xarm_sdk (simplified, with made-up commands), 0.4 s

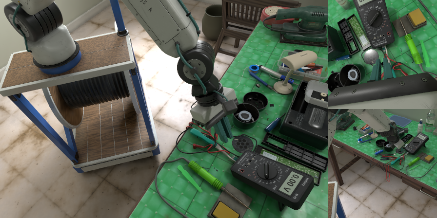R 748 462 63, 40 25 -88, 46 -89 -5, 8. Camera 1026 284 582, -62 5 -78, 21 97 -10
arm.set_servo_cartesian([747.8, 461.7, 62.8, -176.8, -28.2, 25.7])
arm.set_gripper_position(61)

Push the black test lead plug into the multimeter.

arm.set_servo_cartesian([770.0, 466.5, 79.0, -172.2, -31.2, -3.9])
arm.set_gripper_position(0)
